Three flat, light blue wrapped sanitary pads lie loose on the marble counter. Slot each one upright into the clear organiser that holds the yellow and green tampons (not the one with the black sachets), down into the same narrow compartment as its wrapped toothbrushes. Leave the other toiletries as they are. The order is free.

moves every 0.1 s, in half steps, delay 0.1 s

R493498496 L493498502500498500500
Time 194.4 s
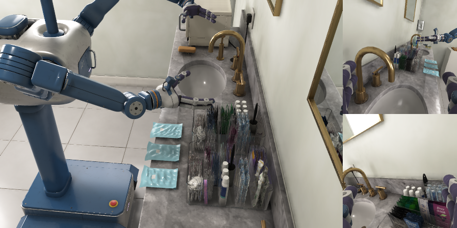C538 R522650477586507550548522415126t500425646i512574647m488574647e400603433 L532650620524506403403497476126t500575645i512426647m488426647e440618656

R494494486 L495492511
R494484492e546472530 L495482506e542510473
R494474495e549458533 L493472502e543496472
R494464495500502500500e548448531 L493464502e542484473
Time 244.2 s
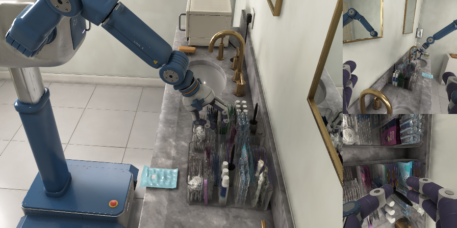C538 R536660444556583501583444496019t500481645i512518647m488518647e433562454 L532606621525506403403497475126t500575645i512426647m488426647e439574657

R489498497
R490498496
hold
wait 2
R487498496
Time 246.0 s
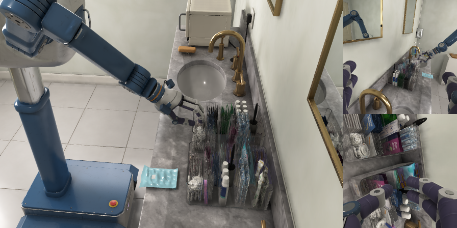C538 R520661449575566504565427481019t500481645i512518647m488518647e414564435 L532606621525506403403497475126t500575645i512426647m488426647e439574657

R479490494499502499500t500493500i500507500m500507500
R469502492496506496500t500481500i500519500m500519500
R456520488493508493500t500481500i500519500m500519500
R439540486490512490500t500487500
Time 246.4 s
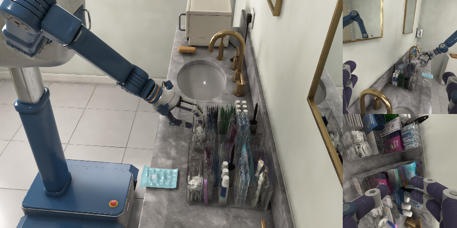C538 R516664449577564499563425481048t500467645i512532647m488532647e413567432 L532606621525506403403497475126t500575645i512426647m488426647e439574657

R426552482486514489500
R417556480480516489500
R414554477479516491500
R413554476479516494500
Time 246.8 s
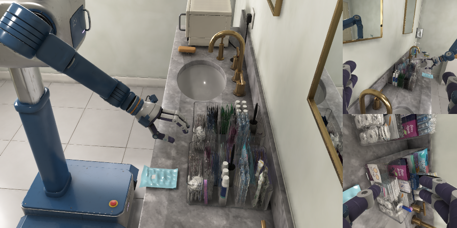C538 R502676446581557483555418485059t500462645i512537647m488537647e411580423 L532606621525506403403497475126t500575645i512426647m488426647e439574657

R413552473480516495500
R411548471480516495500
R413548470481514493500
R414548471481512493500
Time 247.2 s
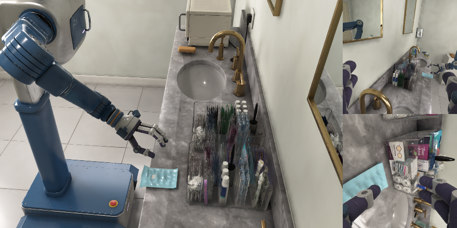C538 R487686442580550469550414490059t500462645i512538647m488538647e412590420 L532606621525506403403497475126t500575645i512426647m488426647e439574657

R417548474484510496500
R432538479490506499500
R451526482494504500500
R471512487
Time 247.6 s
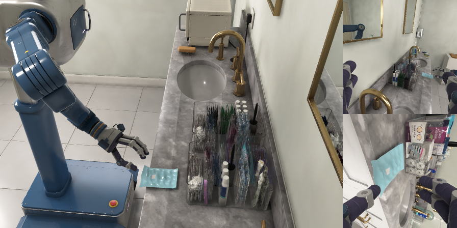C538 R472697438580544459546412496059t500462645i512538647m488538647e417603419 L532606621525506403403497475126t500575645i512426647m488426647e439574657

hold
hold
hold
hold
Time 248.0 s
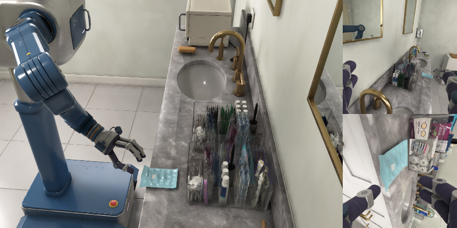C538 R471697437579544458547412496059t500462645i512538647m488538647e418603420 L532606621525506403403497475126t500575645i512426647m488426647e439574657

hold
R494498495
hold
hold
R493498496t500501500i500499500m500499500
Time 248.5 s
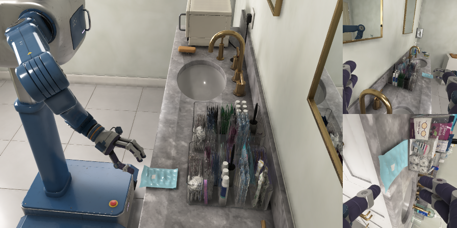C538 R471698437579544458547412496059t500462645i512538647m488538647e419603420 L532606621525506403403497475126t500575645i512426647m488426647e439574657

R493512493t500505500i500495500m500495500
R496528493
R503536494500498500500t500505500i500495500m500495500
R513534495500496500500t500505500i500495500m500495500
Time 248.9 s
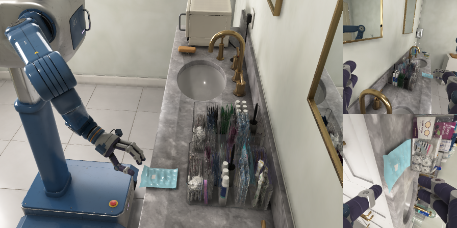C538 R471702437580544458547412496051t500466645i512534647m488534647e429605426 L532606621525506403403497475126t500575645i512426647m488426647e439574657

R517528494t500505500i500495500m500495500
R518520492500496500500t500505500i500494500m500495500
R518510492t500505500i500494500m500495500
R518504495t500505500i500494500m500495500
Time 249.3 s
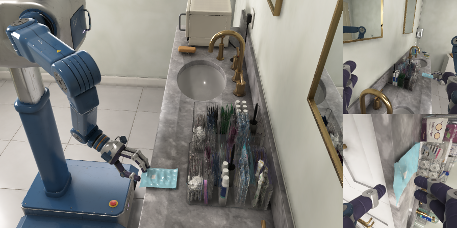C538 R476708436581544461546411497040t500471646i512528647m488528647e436607432 L532606621525506403403497475126t500575645i512426647m488426647e439574657

R514502497t500505500i500494500m500495500
R508498497t500505500i500494500m500495500
R500486497t500505500i500494500m500495500
R497472497t500505500i500494500m500495500
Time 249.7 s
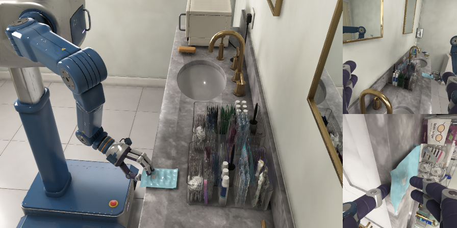C538 R480708436581544461546412497028t500477645i512521647m488523647e438606433 L532606621525506403403497475126t500575645i512426647m488426647e439574657

R497460497t500505500i500494500m500495500
R501456496t500505500i500494500m500495500
R504460493t500505500i500494500m500495500
R504470493t500505500i500494500m500495500
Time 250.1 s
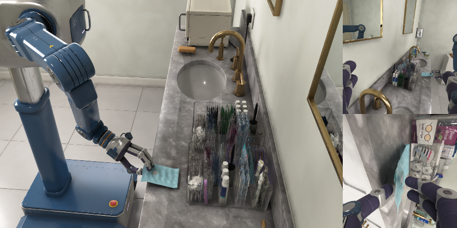C538 R481700436581544460547412497016t500483646i512514647m488517647e429599427 L532606621525506403403497475126t500575645i512426647m488426647e439574657

R500484494t500505500i500494500m500495500
R496494496t500503500i500494500m500495500
Rt500500499i500499499m500495500
Rt500500499m500494500
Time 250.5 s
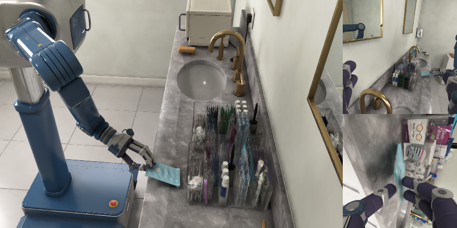C538 R482698435581544461546412497009t500486646i512511648m488512647e426598425 L532606621525506403403497475126t500575645i512426647m488426647e439574657

Rm500494499
R493498496t500506498i500494498m500498498
Rt500510497i500491498m500497498
Rt500513495i500489496m500495497
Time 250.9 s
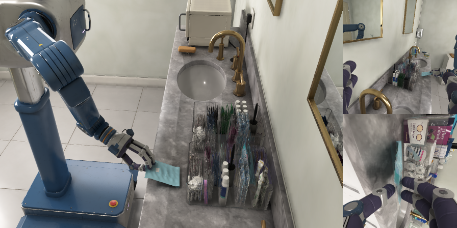C538 R482698435581544461546411497007t500485646i512510647m488509647e427598426 L532606621525506403403497475126t500575645i512426647m488426647e439574657

Rt500511496
Ri500490496m500494497
R493496496
R489484497497498494500
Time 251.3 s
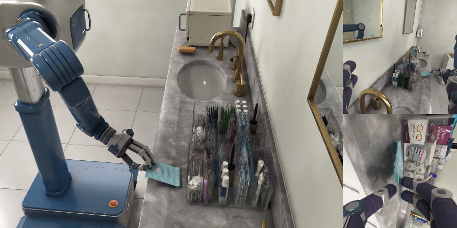C538 R482698435581544461546411497006t500486646i512509647m488509646e426598425 L532606621525506403403497475126t500575645i512426647m488426647e439574657

R487468499494498486500
R483446500491498475500
R480426503488498469500
R486410506489500471500
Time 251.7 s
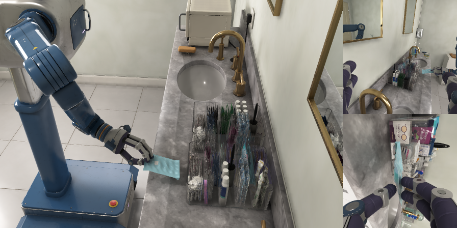C538 R481687437587528459532405503006t500486646i512509647m488509646e421600421 L532606621525506403403497475126t500575645i512426647m488426647e439574657

R497400509494502478500
R521404509498500493500
R544418509503496508500
R564434508509490517500
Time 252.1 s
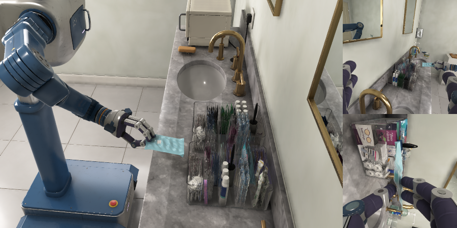C538 R487668440588522459526403504006t500486646i512509647m488509646e408594417 L532606621525506403403497475126t500575645i512426647m488426647e439574657

R577446509515482519500
R582452506516476518500
R581456502516476518500
R582456501515474519500
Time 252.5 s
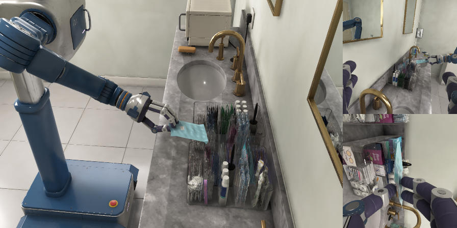C538 R506659444589538476539408499006t500486646i512509647m488509646e406578422 L532606621525506403403497475126t500575645i512426647m488426647e439574657

R576460504515476519500
R571464507515478522500
R561468505512480525500
R541474503508484521500
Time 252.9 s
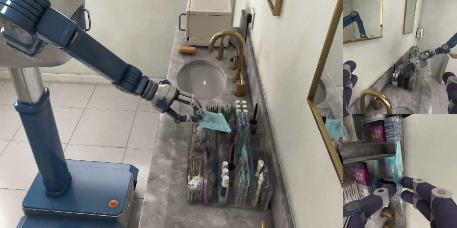C538 R524652446584554495554416497006t500486646i512509647m488509646e414563436 L532606621525506403403497475126t500575645i512426647m488426647e439574657

R517480500505486515500
R498486496
R486490495497496503500
hold
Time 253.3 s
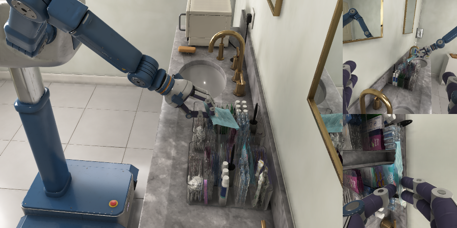C538 R529651447580560501560420497006t500486646i512509647m488509646e417560440 L532606621525506403403497475126t500575645i512426647m488426647e439574657

hold
hold
hold
hold
R479490496
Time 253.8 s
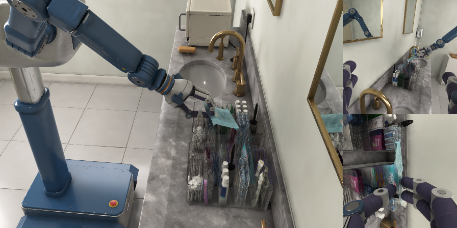C538 R529651447580560501560420497006t500486646i512509647m488509646e417560440 L532606621525506403403497475126t500575645i512426647m488426647e439574657

hold
hold
hold
R483490495
R489488495496496504500
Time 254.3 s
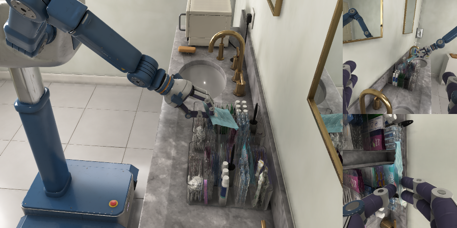C538 R528651447580560501560420497006t500486646i512509647m488509646e417560440 L532606621525506403403497475126t500575645i512426647m488426647e439574657

R496480493498498514500
R504474496497496527500
R523474505491498533500
R522470512489504529500
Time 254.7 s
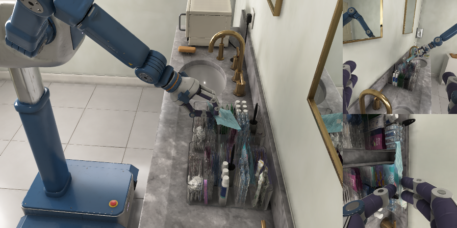C538 R533650447573568503568427499006t500486646i512509647m488509646e422558446 L532606621525506403403497475126t500575645i512426647m488426647e439574657

R512472519495506517500
R502482513497502509500
R493492502500502503500
hold
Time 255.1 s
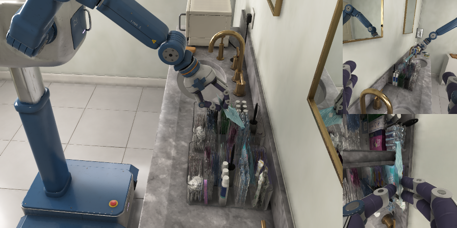C538 R539646450562579498579438502006t500486646i512509647m488509646e429555458 L532606621525506403403497475126t500575645i512426647m488426647e439574657

hold
Rm500495498
hold
hold
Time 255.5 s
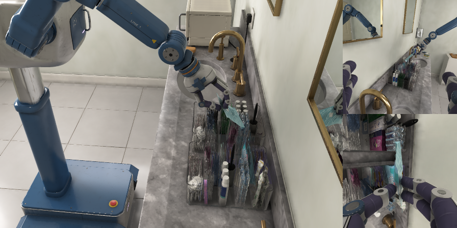C538 R539646450562579499579438501006t500486646i512509647m488509646e429555458 L532606621525506403403497475126t500575645i512426647m488426647e439574657

hold
R491498497
hold
hold
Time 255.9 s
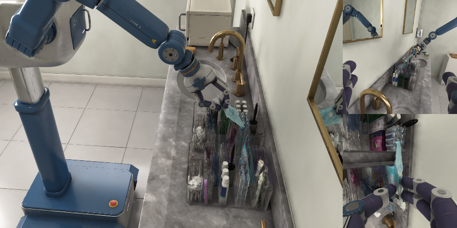C538 R539646450562579499579438501006t500486646i512509647m488509646e429555459 L532606621525506403403497475126t500575645i512426647m488426647e439574657

hold
R493496496496502507500
R496496496493504513500
R499494499489508517500
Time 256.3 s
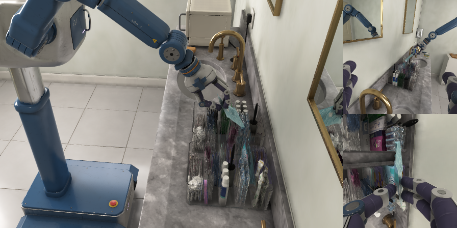C538 R539646449559580497581441501006t500486646i512509647m488509646e431555461 L532606621525506403403497475126t500575645i512426647m488426647e439574657

R503494500485512522500
R507492498482514525500
R511492497481516523500
R515494492479514522500
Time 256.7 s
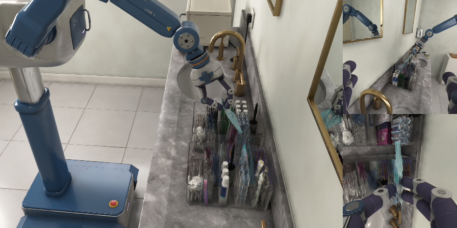C538 R541645449545588484589455500006t500486646i512509647m488509646e438558471 L532606621525506403403497475126t500575645i512426647m488426647e439574657

R518496490481514523500
R514502491482514525500
R503512494482512525500
R494516497485510522500
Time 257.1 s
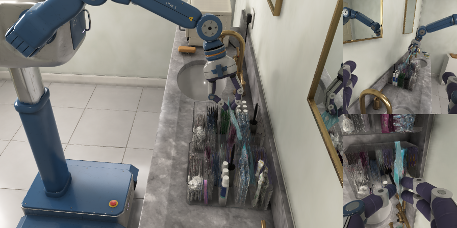C538 R545646447526591468596472496006t500486646i512509647m488509646e449569478 L532606621525506403403497475126t500575645i512426647m488426647e439574657

R484518502489508517500
R475522504495506514500
hold
R466526504
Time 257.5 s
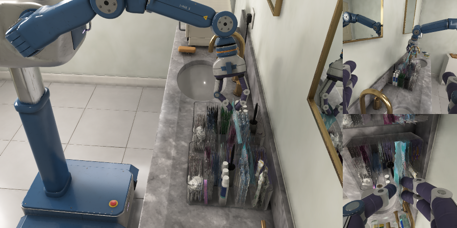C538 R548645447517590461597478492006t500486646i512509647m488509646e453576480 L532606621525506403403497475126t500575645i512426647m488426647e439574657

hold
hold
R466528504
R466534501502500507500
R466546495
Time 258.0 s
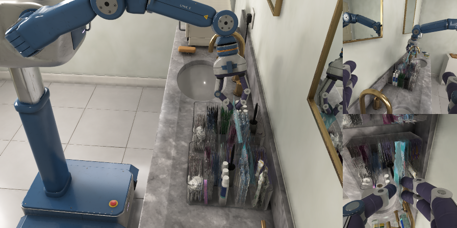C538 R548644447518590461597478492006t500486646i512509647m488509646e453575480 L532606621525506403403497475126t500575645i512426647m488426647e439574657

R469556490504500507500
R473566485506502505500
R473568482504502504500
R471562484504500504500
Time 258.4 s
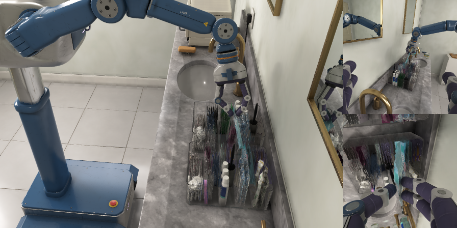C538 R549651443519591463597476491006t500486646i512509647m488509646e454579477 L532606621525506403403497475126t500575645i512426647m488426647e439574657

R470556491
R470556494500500506500
R469558498499498504500
R470562502t500511495i500490496m500496499
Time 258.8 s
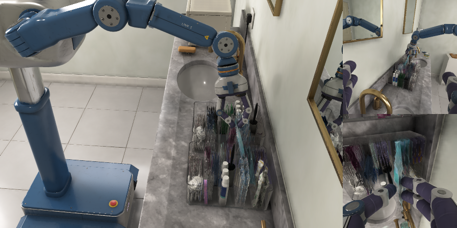C538 R550657440521591464596474491006t500486646i512509647m488509646e455582476 L532606621525506403403497475126t500575645i512426647m488426647e439574657

R473562505500496506500
R472566506502496504500
R468568505
R465570505500498506500
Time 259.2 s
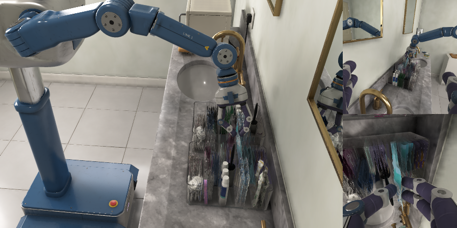C538 R552667440524590464596472494006t500487645i512510647m488510647e457588475 L532606621525506403403497475126t500575645i512426647m488426647e439574657

R466568507499496504500
R468568505499496504500
R468564505t500509497i500487495m500494498
R466558504500498506500
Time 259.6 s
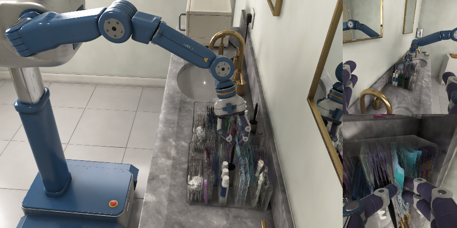C538 R553675440526589463595470496006t500487645i512511648m488510647e458591475 L532606621525506403403497475126t500575645i512426647m488426647e439574657

R463552504500498506500
R460544504500498506500
R459536505
R459532505
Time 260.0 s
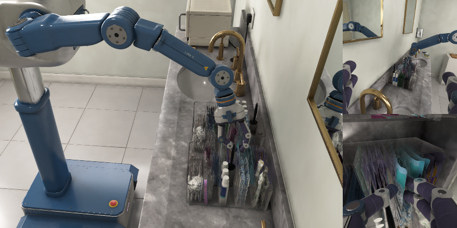C538 R554681440529588463595468498006t500488645i512511648m488510647e459595475 L532606621525506403403497475126t500575645i512426647m488426647e439574657

hold
hold
hold
R456530505t500504498i500494497m500497498
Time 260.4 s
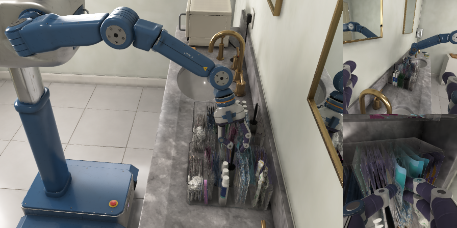C538 R554681440529588463595468498006t500487645i512511648m488510647e459595475 L532606621525506403403497475126t500575645i512426647m488426647e439574657

R456528505500500508500t500501500i500501500m500501500
R458522507t500498500i500502500m500502500
R459510505t500495500i500504500m500504500
R459490505t500489500i500512498m500511499
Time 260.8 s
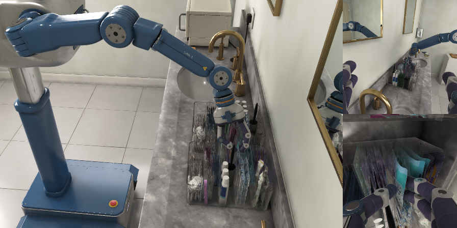C538 R553681440529588463595468498009t500486645i512513649m488512647e459593475 L532606621525506403403497475126t500575645i512426647m488426647e439574657

R459474505502500507500t500478500i500522497m500522499
R456458505t500478500i500523498m500524499
R453444503499502504500t500485500m500517500
R445434503500502500500i500508500
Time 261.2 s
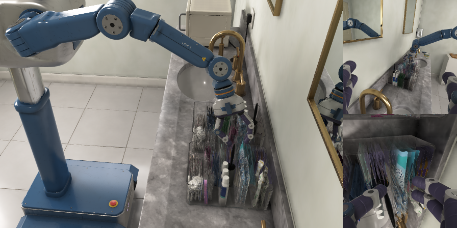C538 R552671440530588464594467498045t500468645i512531646m488529646e456586475 L532606621525506403403497475126t500575645i512426647m488426647e439574657

R431436503499500499500
R417446504499500499500
R411456504500502497500
R419462504
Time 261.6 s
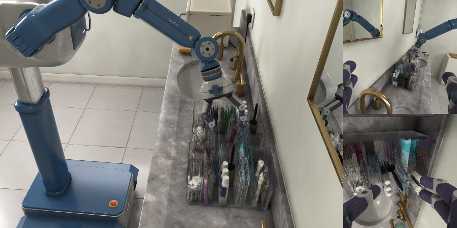C538 R538656441532587463594465499059t500462645i512538646m488537647e442561473 L532606621525506403403497475126t500575645i512426647m488426647e439574657

R429474502500502497500
R448486500
R463492498
R480496498
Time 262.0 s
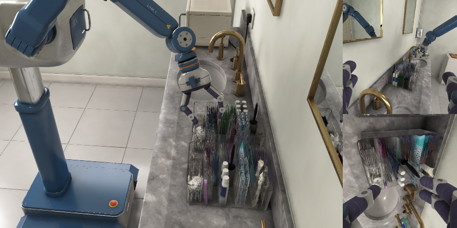C538 R527652442534587463593463498059t500461645i512538646m488537647e434554471 L532606621525506403403497475126t500575645i512426647m488426647e439574657

hold
hold
R493498499499500499500
R493498499
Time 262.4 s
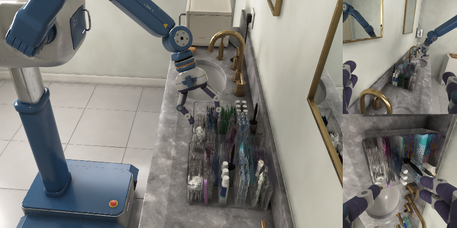C538 R525651442534587463593463498059t500461645i512538646m488537647e433553470 L532606621525506403403497475126t500575645i512426647m488426647e439574657

hold
hold
hold
hold
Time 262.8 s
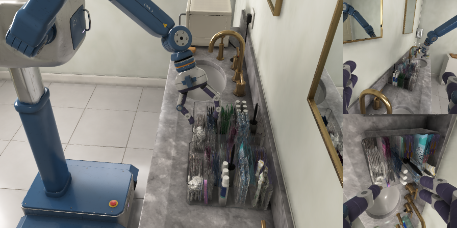C538 R525651442534586463593462498059t500461645i512538646m488537647e433553470 L532606621525506403403497475126t500575645i512426647m488426647e439574657

hold
hold
hold
hold
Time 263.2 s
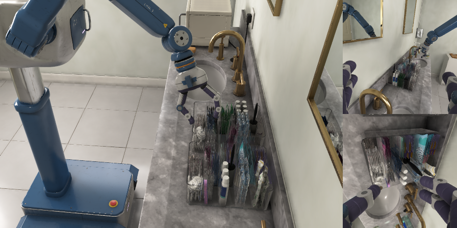C538 R525651442534586463593462498059t500461645i512538646m488537647e433553470 L532606621525506403403497475126t500575645i512426647m488426647e439574657

hold
hold
hold
hold
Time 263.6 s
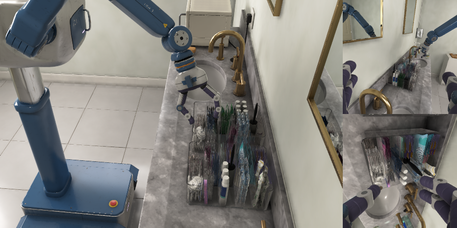C538 R525651442534586463593462498059t500461645i512538646m488537647e433553470 L532606621525506403403497475126t500575645i512426647m488426647e439574657

done
